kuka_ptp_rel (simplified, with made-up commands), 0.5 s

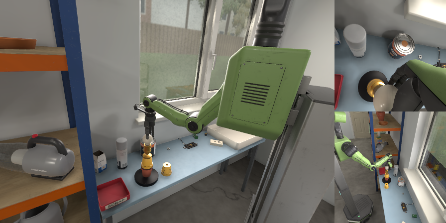R joints 29 3 77 -107 56, 534 -171 298, -32 47 -82, 42 -71 -57, 61, tips 15 8 125, 21 84 125, 4 85 126, -13 86 122. Torso joints 937. Base. Camera 55 555 812, 42 -83 -36, -88 -47 7

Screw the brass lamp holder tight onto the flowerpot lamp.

PTP_REL {A1 5.27, A2 -2.60, A3 -9.40, A4 3.99, A5 -58.21}
GRIP(61.8)
